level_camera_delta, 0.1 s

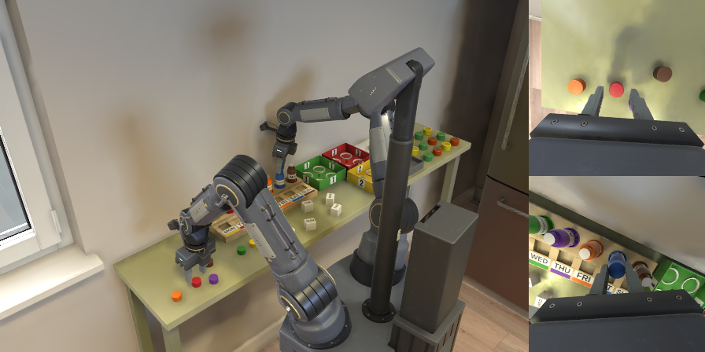R 36 940 1566, -15 99 5, 35 0 94, 27. L -224 1011 1091, -11 99 11, 67 -1 74, 45. Camera 1053, -1 53 85, 100 2 0

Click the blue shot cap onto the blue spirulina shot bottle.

R500514500500500500473 L500500500
